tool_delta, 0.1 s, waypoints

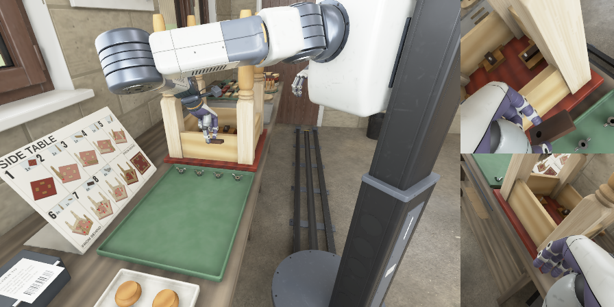R 356 319 1180, 0 99 -14, -93 -5 -37, 60, tips 15 9 124, 21 84 125, 4 85 126, -13 85 122, -28 87 109. L -82 373 809, 5 98 -21, -41 -17 -90, 11, tips 15 -29 124, 16 -65 125, 7 -45 63, -10 -42 56, -22 -42 51. Base. Camera 1284, -2 47 88, 100 3 0

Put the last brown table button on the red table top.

R500500500499500500501t500500500i500500500m500501500r500501500l500500500 L479460440501500499489t501490497i501508497m500500501r500501501l501500500 B500500500
